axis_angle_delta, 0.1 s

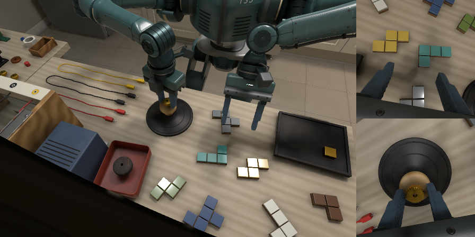R 444 -85 84, 1 1 -100, 27 96 1, 35. L 466 133 102, 54 3 -84, 7 -100 1, 68. Base. Camera 794 107 555, -52 -24 -82, -35 94 -5

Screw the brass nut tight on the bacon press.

right position: 0.0 0.0 0.0; rotation: 0.01 -0.02 1.00 28.0
left position: 0.0 0.0 0.0
base: 0.0 0.0 0.0
